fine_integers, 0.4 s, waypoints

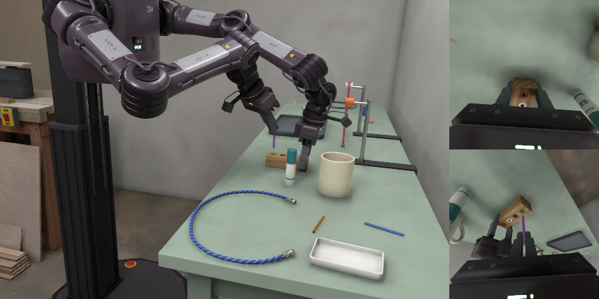R 509 68 121, 37 44 -82, -76 64 0, 5. L 605 71 22, -14 0 -99, -2 -100 0, 45. Base. Camera 710 -1004 391, -29 91 -30, 95 31 2
50928,6816,12061,-10821,23322,3444,473,60534,7126,2231,-31311,305,2248,4465,0,0,0

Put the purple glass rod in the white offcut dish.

49467,-2729,14154,-15138,20201,58,431,60500,7118,2219,-31317,308,2285,3479,-2,5,-3
